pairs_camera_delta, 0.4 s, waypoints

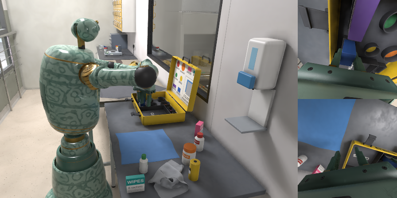R -20 23 1237, -2 92 39, -70 -29 65, 45. L -49 8 1539, 4 99 13, 97 -7 23, 33. Base. Camera 663, 3 -92 -38

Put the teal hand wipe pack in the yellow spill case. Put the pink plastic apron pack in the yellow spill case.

R: position x=+0 y=+0 z=+1 rotation rx=-0.2 ry=+0.3 rz=+0.0 | L: position x=+0 y=+0 z=+2 rotation rx=+0.5 ry=-0.8 rz=-0.1 grip=+17 | base forward=+0 left=+0 turn_left=+0.0
